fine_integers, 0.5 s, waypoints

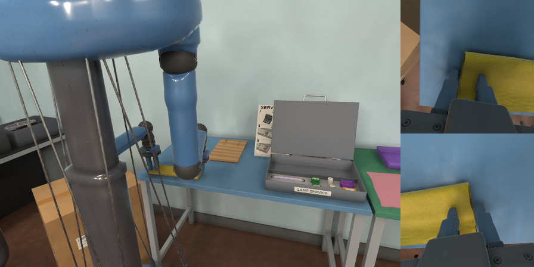R 388 -131 19, 0 8 -100, 3 -100 -8, 30. L 382 120 19, 0 -8 -100, 3 -100 8, 30. Base. Camera -648 -550 647, 87 33 -35, 34 -94 -6
38843,-13085,1901,-30588,-456,38,3001,38156,11994,1908,30589,486,-15,2978,0,0,0

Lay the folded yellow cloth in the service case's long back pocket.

38793,-13124,990,-30532,-458,-32,2,38176,12030,1077,30581,496,-2,0,10,-13,1
